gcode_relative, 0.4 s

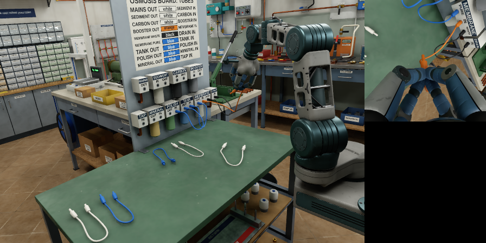R 536 -88 262, 48 -20 -85, 9 -96 27, 1, tips 0 -8 158, 10 0 159, 0 12 158, -12 0 158. Base. Camera -134 903 538, 69 -64 -34, -70 -71 -8

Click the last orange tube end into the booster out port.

G91 G1 X16.9 Y-11.7 Z12.7 A19.2 B-3.8 C-21.8 S0.0
